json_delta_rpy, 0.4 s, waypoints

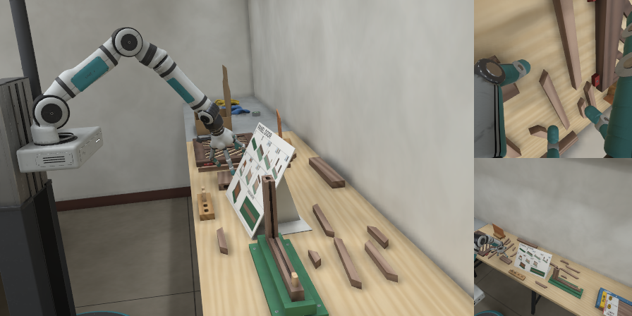R 655 331 80, 26 45 -85, 88 25 40, 98, tips 0 -59 147, 112 -36 129, 33 46 147, -33 45 146, -110 -36 132. Base. Camera 712 -1697 644, -1 96 -27, 100 -1 -8

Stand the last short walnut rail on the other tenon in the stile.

{"arm": {"position": {"x": -20.4, "y": 1.1, "z": 1.0}, "rotation": {"roll": -3.0, "pitch": 9.6, "yaw": -1.2}, "grip": 0.61, "thumb": {"thumb_x": 0.0, "thumb_y": 2.1, "thumb_z": -0.4}, "index": {"index_x": 0.1, "index_y": 0.3, "index_z": 0.3}, "middle": {"middle_x": 0.3, "middle_y": 0.4, "middle_z": -0.6}, "ring": {"ring_x": 0.5, "ring_y": 0.7, "ring_z": -0.1}, "little": {"little_x": -2.5, "little_y": -0.9, "little_z": -2.2}}, "base": {"forward": 0.2, "left": -0.1, "turn_left": 0.0}}
